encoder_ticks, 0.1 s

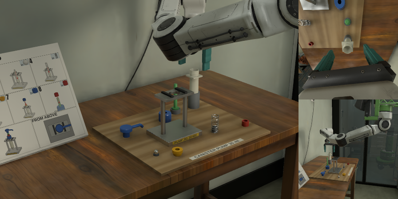R joints -23 66 67 73 -60 -103 36, 883 -137 165, 0 0 -100, 98 21 0, 92. Torso joints 412. Base. Camera -343 849 663, 78 -51 -37, -55 -83 -1
1788,2798,2809,2875,1370,879,2463,92,412,0,0,2048

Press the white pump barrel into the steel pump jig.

1786,2776,2819,2872,1387,898,2467,55,413,0,0,2048
